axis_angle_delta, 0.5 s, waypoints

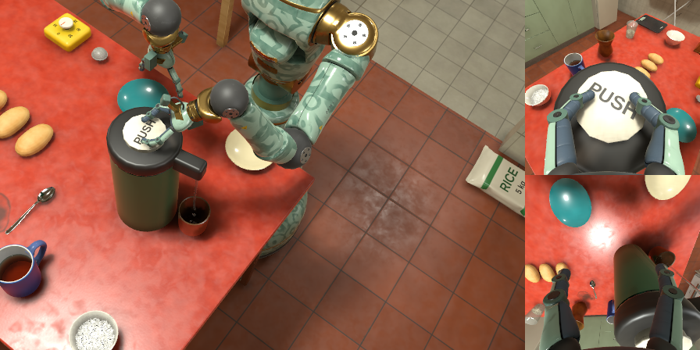R 386 -84 1039, 0 0 -100, 0 100 0, 83, tips 0 -50 96, 0 49 97. L 507 -18 1066, 53 -63 -57, -77 -64 0, 35, tips 0 23 96, 0 -23 97. Camera 936 370 1918, -49 -17 -85, -56 81 16

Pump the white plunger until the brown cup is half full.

right position: 0.0 0.0 0.0; rotation: -0.79 -0.55 -0.28 0.1
left position: 0.0 0.0 -1.0; rotation: 0.57 0.81 -0.13 0.5; gripper: 3.5; thumb: 0.0 0.0 0.0; index: 0.0 0.0 0.0
